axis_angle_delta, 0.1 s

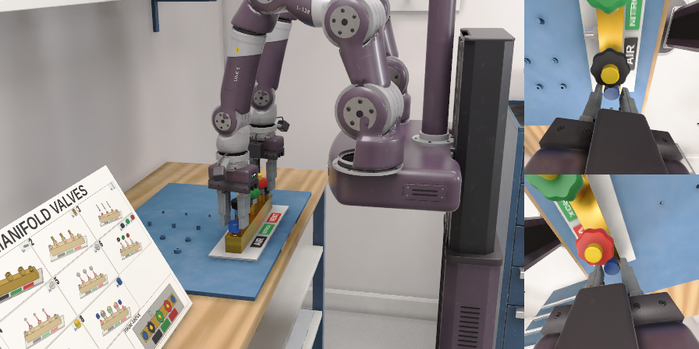R 342 -129 86, 0 0 -100, 98 -21 0, 32. L 342 125 86, 0 0 -100, -98 21 0, 33. Base. Camera -32 1356 590, 23 -93 -30, -97 -24 -2

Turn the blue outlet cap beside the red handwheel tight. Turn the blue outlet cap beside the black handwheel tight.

right position: 0.0 0.0 -0.1; rotation: 0.00 0.00 1.00 30.6; gripper: 4.2
left position: 0.0 0.0 -0.1; rotation: 0.00 0.00 1.00 30.4; gripper: 4.2
base: 0.0 0.0 0.0
